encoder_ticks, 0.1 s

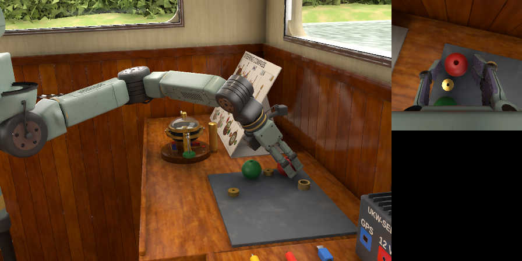R joints -36 98 87 98 116 79 -71, 875 -108 865, 58 6 -81, 10 -100 0, 67. Torso joints 579. Base. Camera 437 -937 1266, 22 92 -32, 97 -25 -4
1639,3160,3038,3166,3362,2947,1241,67,579,0,0,2048

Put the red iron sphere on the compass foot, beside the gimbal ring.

1638,3159,3040,3166,3364,2945,1241,67,579,0,0,2048
